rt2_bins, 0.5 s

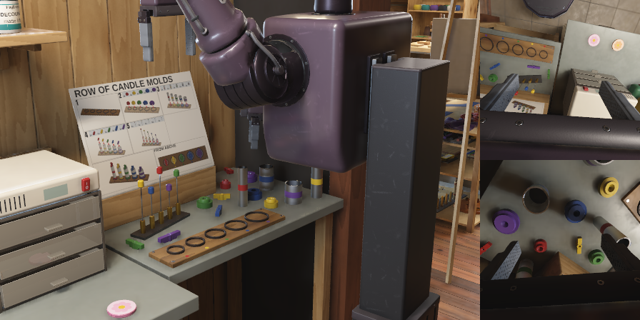R 567 -422 165, -2 11 -99, -66 75 9, 110. L 351 135 509, 0 0 -100, 0 100 0, 110. Base. Camera -532 1008 654, 60 -75 -29, -78 -63 -1

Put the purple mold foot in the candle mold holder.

0 144 100 139 109 126 75 0 128 128 128 128 128 128 0 128 128 128
